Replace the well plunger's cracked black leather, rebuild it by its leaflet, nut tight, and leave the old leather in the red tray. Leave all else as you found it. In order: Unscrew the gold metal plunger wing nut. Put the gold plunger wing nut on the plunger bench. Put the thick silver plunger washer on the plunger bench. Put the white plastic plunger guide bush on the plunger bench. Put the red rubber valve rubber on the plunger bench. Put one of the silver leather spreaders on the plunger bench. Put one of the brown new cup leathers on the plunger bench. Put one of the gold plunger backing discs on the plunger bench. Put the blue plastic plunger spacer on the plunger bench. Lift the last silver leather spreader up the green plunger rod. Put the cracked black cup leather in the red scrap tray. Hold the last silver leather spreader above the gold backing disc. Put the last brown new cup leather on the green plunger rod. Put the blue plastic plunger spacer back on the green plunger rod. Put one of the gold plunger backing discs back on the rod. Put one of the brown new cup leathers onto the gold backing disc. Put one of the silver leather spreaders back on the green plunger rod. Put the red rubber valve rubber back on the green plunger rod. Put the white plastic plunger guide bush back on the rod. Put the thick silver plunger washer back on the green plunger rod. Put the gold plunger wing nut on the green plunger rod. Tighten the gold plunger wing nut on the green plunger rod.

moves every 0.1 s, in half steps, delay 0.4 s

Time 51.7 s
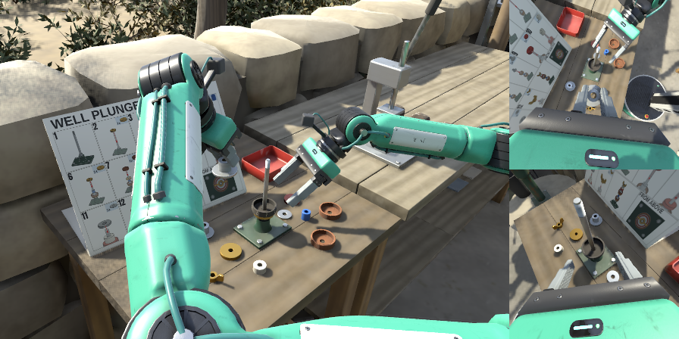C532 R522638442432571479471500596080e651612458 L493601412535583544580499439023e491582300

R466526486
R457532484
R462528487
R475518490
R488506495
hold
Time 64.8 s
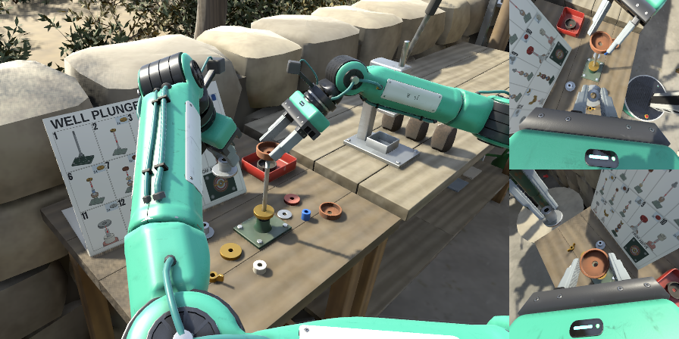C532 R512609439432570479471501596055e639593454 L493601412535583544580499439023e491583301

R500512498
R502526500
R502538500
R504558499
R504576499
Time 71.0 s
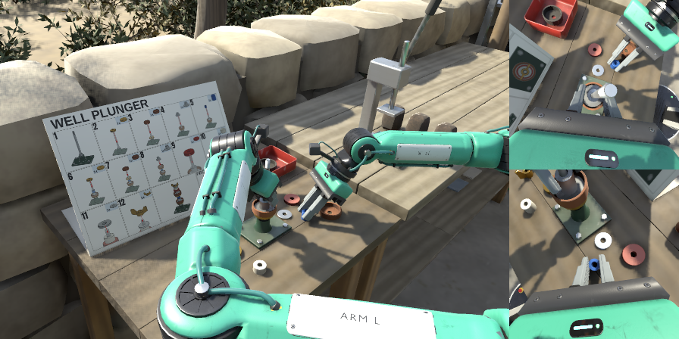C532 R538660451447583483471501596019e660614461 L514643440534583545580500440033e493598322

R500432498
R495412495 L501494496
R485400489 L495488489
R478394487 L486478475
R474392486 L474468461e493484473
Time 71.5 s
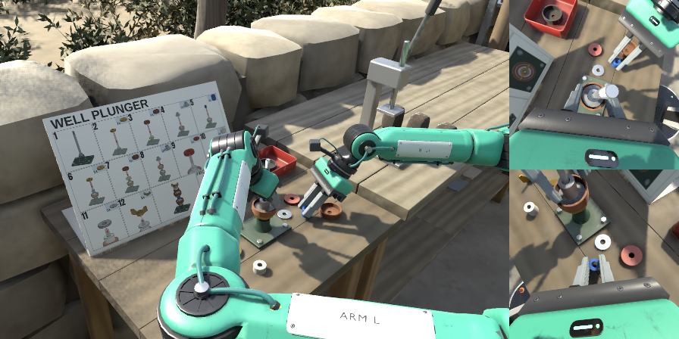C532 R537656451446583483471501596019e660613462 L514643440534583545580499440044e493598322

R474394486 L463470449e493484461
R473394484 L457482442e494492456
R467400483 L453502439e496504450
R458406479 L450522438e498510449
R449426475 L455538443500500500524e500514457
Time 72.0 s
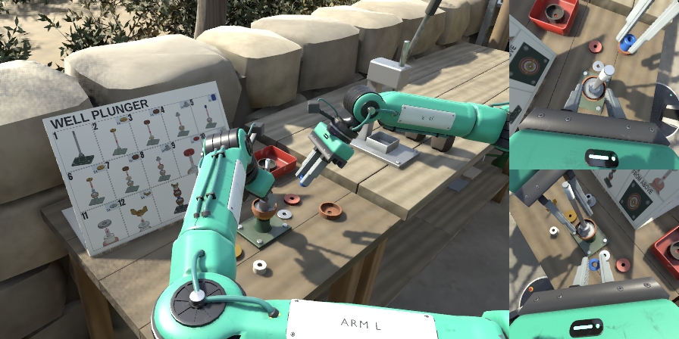C532 R532631449447583483471501596019e654599462 L510640435534583545580500440044e492596317

R442456471 L467544457e501512469
R444486472 L480540476e501512487
R454506478 L494532491
R472518486 L501520498
R490524492
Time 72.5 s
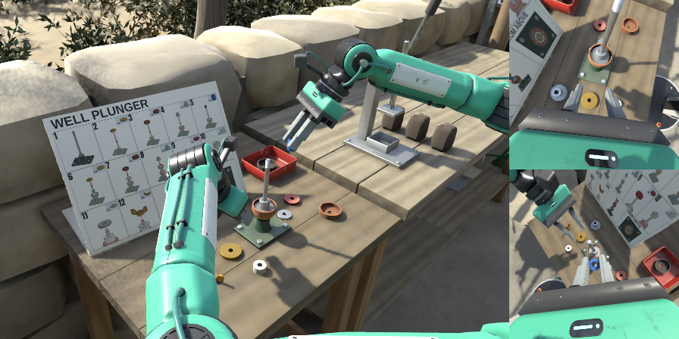C532 R522606444447583483471501596019e641584455 L498642419534583545580499440047e491596302

R499520496
hold
hold
hold
hold
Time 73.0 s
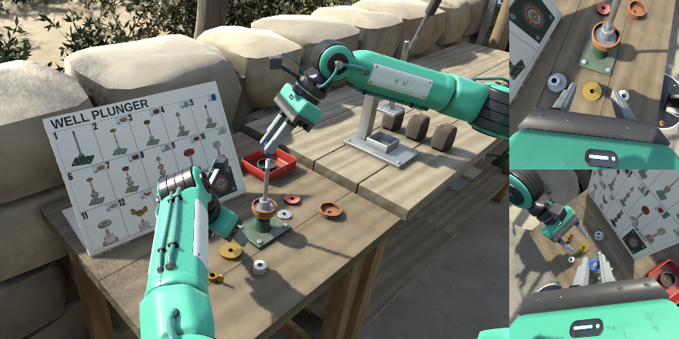C532 R511608439447583483471501596019e631584448 L495650416534583545580499440068e492598300

R504504499 L504510501
R504510499 L505524505
R504518499 L508540506
R504524499 L508548508498500500500
R504542499 L508544506
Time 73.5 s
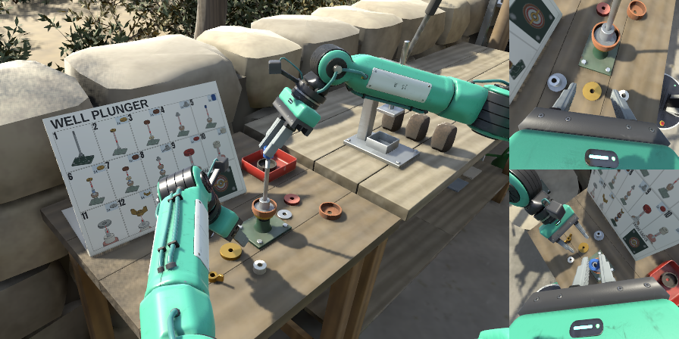C532 R511609438446583483471501596019e631584448 L495650416534583545580499440068e492598300

R504558499 L507530504500500500466
R504570499 L504514501
R504574499
R504570501
R504560501
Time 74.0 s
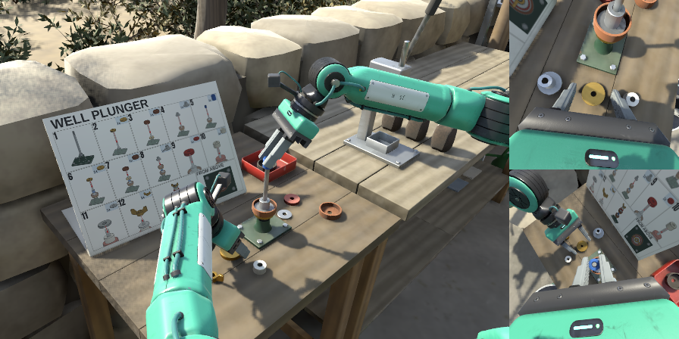C532 R511618438447583483471501596019e632588448 L496661418534583544580499440068e492602303

R504544499
R504524499500500500522
R504510499
hold
hold
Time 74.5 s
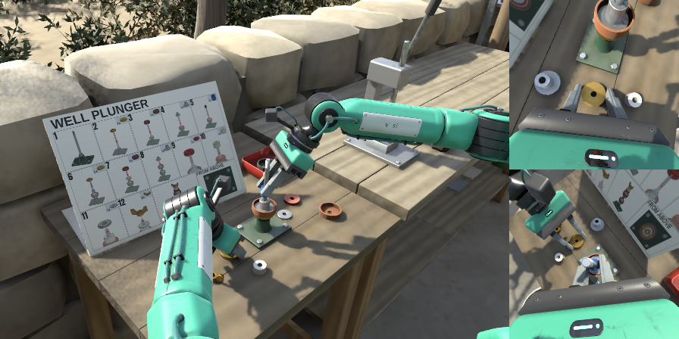C532 R511636438446583483471501596019e633598449 L496662418535583544580499440046e492603303

hold
L502486500
L504470499
L504442501
R506494499 L507420502
R513488503 L513404509e495466515
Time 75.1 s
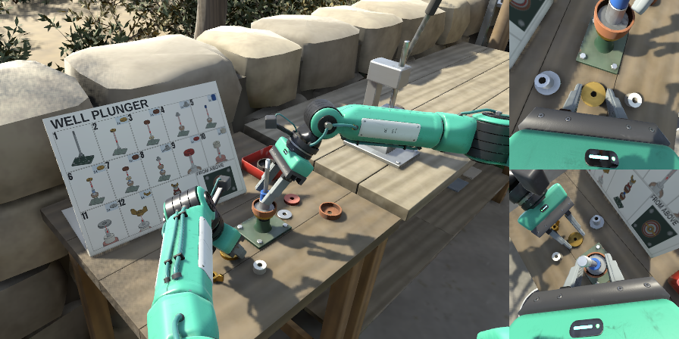C532 R511638439447583483471501596041e633600449 L496662418534583544580499440046e492603303

R527482508 L518396516500502500500e496462519
R549470515 L521392520
R567464521 L522394522
R581478528 L524394523
R590502534 L526396524
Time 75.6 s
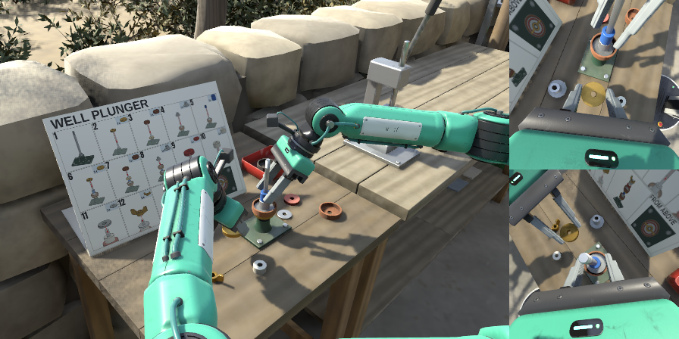C532 R512637439447583483471501596041e634600449 L497644420534583544580499440046e492598303

R596522541 L530402530e504464544
R599532542500500500539 L536414539e506462550
R599536542 L542440545
R594538541 L542468547
R578538535 L537496541
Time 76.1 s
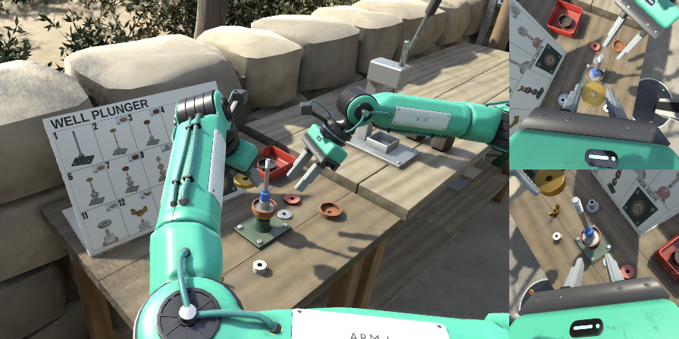C532 R529633445446583484471500596041e650599460 L502619425534583544580499439046e491589310

R557542523 L530514532
R531538511 L519524518
R513532503 L507522504
R504516499 L503512497
L501502498
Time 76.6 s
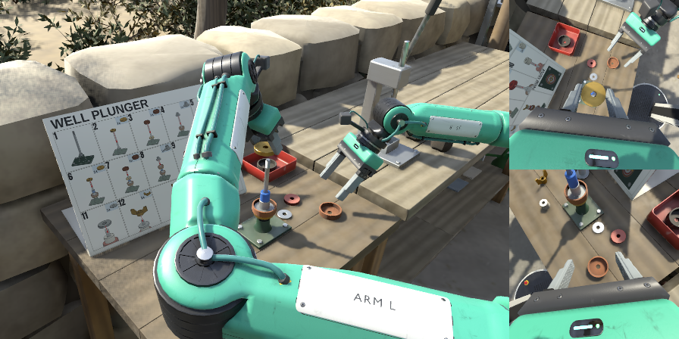C532 R554644457446583484471500596080e675606468 L512607438534583544580499439046e493583322

hold
R502498500
R501500498 L504498499
R497510497 L504502499
R493522496 L503510497
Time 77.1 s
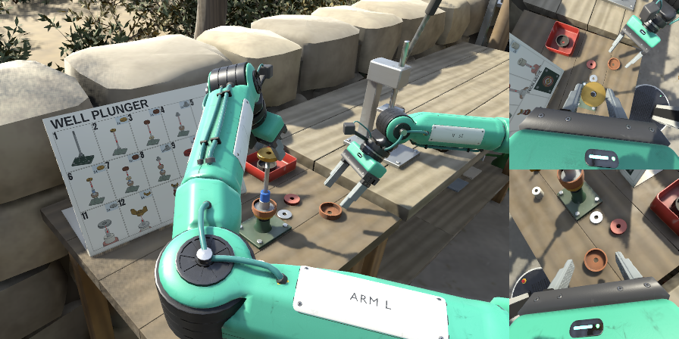C532 R557649458446583484471500596080e679609468 L513612439534583544580499439046e493585324

R491536496 L501522498
R491544496500500498500 L502534500
R493542496 L502552500
R497532497500500500461 L502566500e500522500
R500516500 L504570499
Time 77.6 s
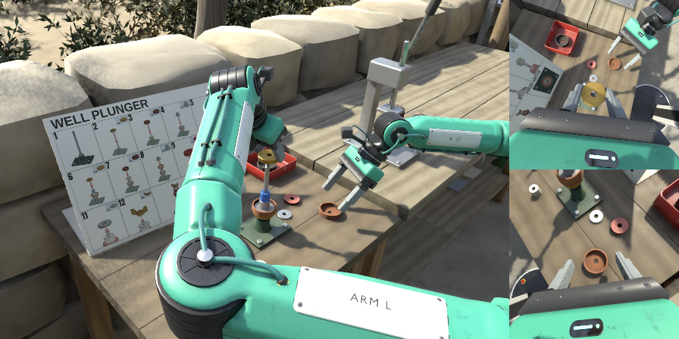C532 R556652457446583484471500596080e678611467 L514613439534583544580499439046e493585324

R502502500 L504560499
L504544499
L502528500500500500522
L502512500
hold
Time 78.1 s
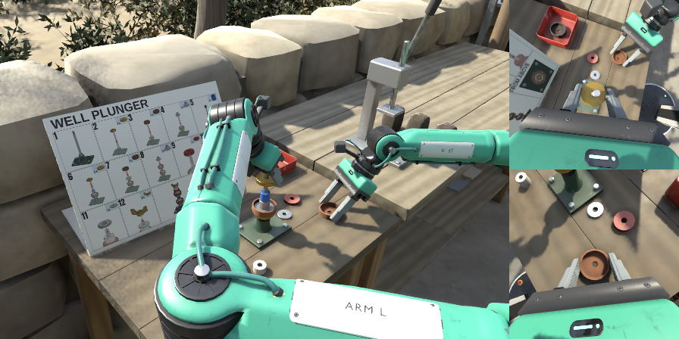C532 R554661457447583483471501596056e676615466 L514629439535583544579499439046e493591322

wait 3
L504496499
R502486500
R502472500 L501496498
R500446498 L496492491
R495424495 L489484482
R483408490 L478472468
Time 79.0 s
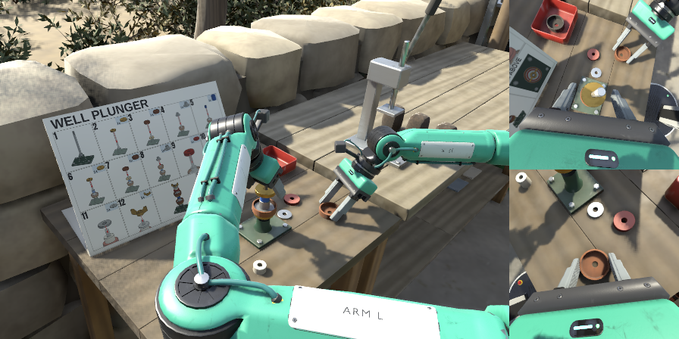C532 R554661457447583483471501596055e676615466 L514635439535583544579499439068e493594322

R470404485 L465464459
R463402482 L454474462
R461402483e449446494 L444494474
R459402483e446442490 L432520490
R458404481 L420534501500500500476
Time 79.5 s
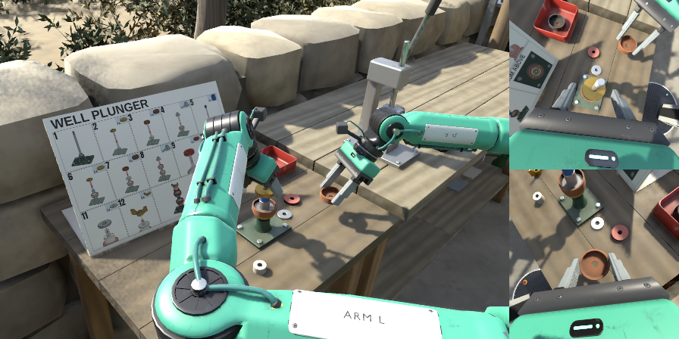C532 R552646456447583483471501596055e673608467 L511632436534583544579499439068e492593318

R452410479 L415544504e504510526
R444416474 L417544504e506510532
R432430467 L431546504500498502500
R421448463 L453548503
R416472460 L478540501
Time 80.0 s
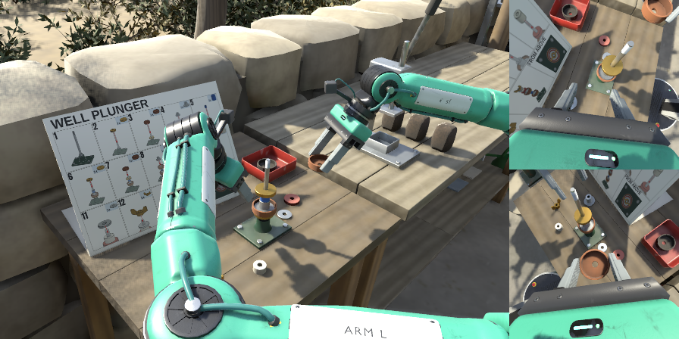C532 R541621451447583483471501596055e661593465 L494633430535583544579499439054e492594315

R421488463 L494530499
R440506471
R460518481 L504502499
R481524490
R495522497
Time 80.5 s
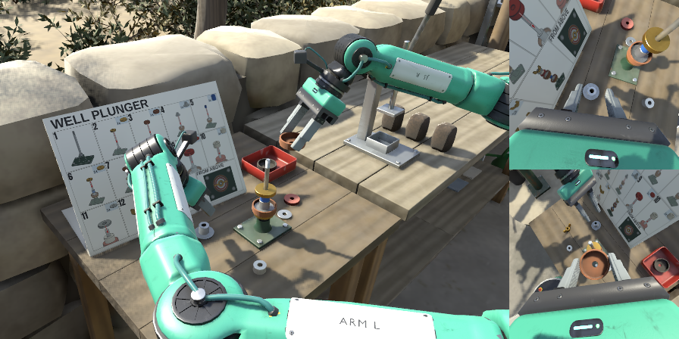C532 R521605443448583483471501596055e640582455 L478645431535583544580499439044e493598320

R502514500
hold
hold
hold
R504504499 L507508502
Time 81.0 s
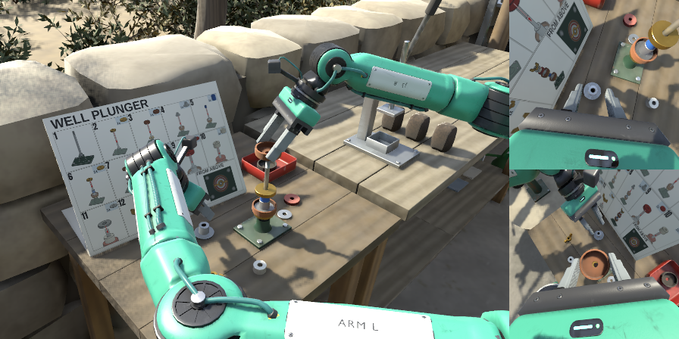C532 R510609438447583483471501596055e631583448 L477647431534583544580499440044e493599320

R506510501 L510522506
R506518501 L510536508
R504526499 L510544508
R504544499 L510540506
R504560499 L507528502500500502467
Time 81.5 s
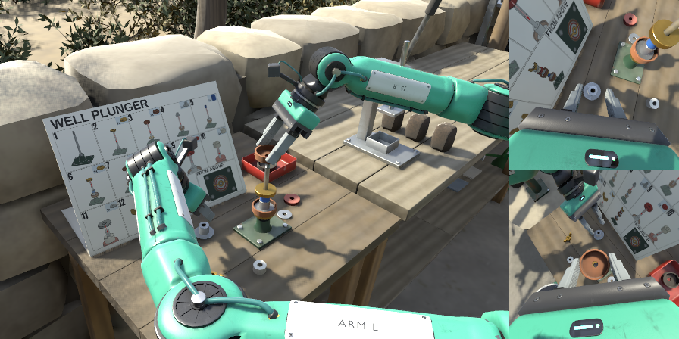C532 R511611438447583483471501596055e631584448 L478649432534583544580499440044e493599320

R504564499 L504512501
R504558499 L504504499500500500500
R504542501
R504526501500500500526
R504510499
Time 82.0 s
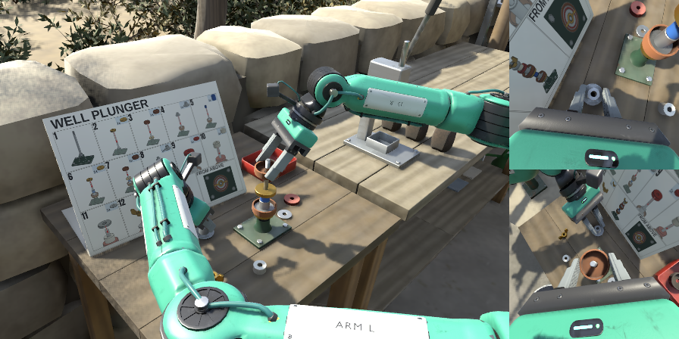C532 R511623439447583483471501596055e632590449 L479659433534583544580500440023e494604322

hold
hold
R502498500
hold
L504498499
